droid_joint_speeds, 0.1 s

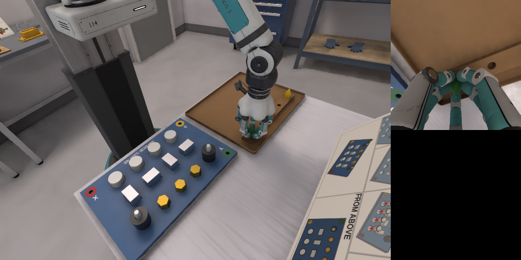R joints -10 67 74 0 39 -2, 678 109 32, 0 0 -100, 98 20 0, 16, tips 0 -16 147, 15 -5 147, 9 13 147, -10 13 147, -15 -5 147. Torso joints 807. Camera 874 -326 513, -51 48 -71, 74 67 -8

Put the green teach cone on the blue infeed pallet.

[0.00, -0.07, 0.05, 0.00, 0.02, 0.00, 1.00, 0.000, 0.012, -0.011, -0.022, 0.005, -0.018, -0.012, -0.017, -0.012, 0.014, -0.020, -0.019, 0.019, 0.004, -0.018, 0.001]
